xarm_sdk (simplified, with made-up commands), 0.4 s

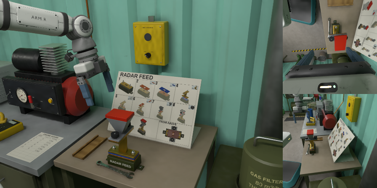R 490 -43 313, 9 -21 -97, 95 32 2, 110. Camera 68 -677 612, 64 67 -38, 71 -71 -5
arm.set_servo_cartesian([489.5, -43.1, 312.7, 178.9, 13.1, 108.6])
arm.set_gripper_position(850)

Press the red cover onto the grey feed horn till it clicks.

finish()
